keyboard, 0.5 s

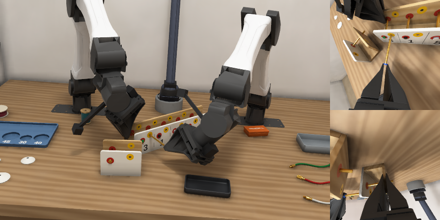R -83 469 863, 43 83 35, -62 -1 79, 6. L 38 451 781, -63 77 10, 68 48 55, 7. Camera 509, 3 41 91, 100 -6 0

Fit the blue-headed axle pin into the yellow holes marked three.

R> x6 L> a12 r1 w16 k1 x7
